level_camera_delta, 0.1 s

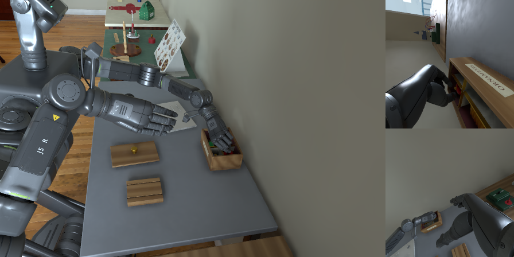R -74 385 607, 31 54 78, 92 4 -40, 96, tips 15 -12 123, 21 106 124, 4 106 125, -13 107 122, -28 104 102. L 193 703 863, 70 71 -5, 8 0 100, 7, tips 15 -31 125, 15 -62 125, 6 -44 72, -10 -41 65, -22 -40 58. Base. Camera 782, 4 58 81, 100 -7 0

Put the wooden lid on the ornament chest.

R500500500 L474483501500510500499t500500499i500500500m500500501r500501501l500500500
